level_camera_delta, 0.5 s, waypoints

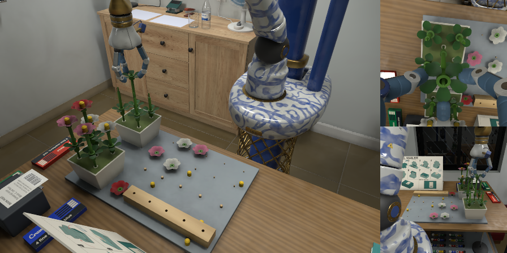R -188 379 782, 0 100 0, 56 0 -83, 43, tips 0 -29 147, 25 15 147, -27 15 147. Base. Camera 1426, 0 60 80, 100 1 0

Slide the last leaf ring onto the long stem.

R500546500500499500485t500503500i496498499m503499499
